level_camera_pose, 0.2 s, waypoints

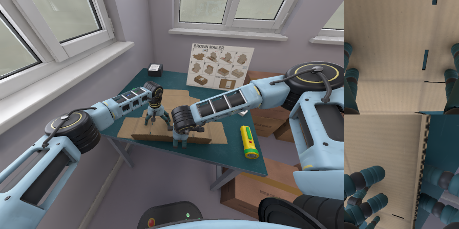R 35 478 307, 0 94 34, -5 34 -94, 33, tips 19 -24 109, 19 26 110, -19 25 109, -19 -24 109. L -83 518 423, 0 100 1, -100 0 6, 112, tips 19 66 131, 19 -66 131, -19 -66 131, -19 67 131. Base. Head -9 47. Camera 532, 0 73 68, 100 0 0
R509619327500594534495534406033t500500500i500500500m500500500r500500500 L479630356500600501400500506112t500500500i500500500m500500500r500500500 B500500500 E500500

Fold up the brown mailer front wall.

R520622339502596528494528404029i500497498m500498499r500500501 L479633356500600500400500507102t500493502i500507502m500506502r500493502 B499499500 E498502
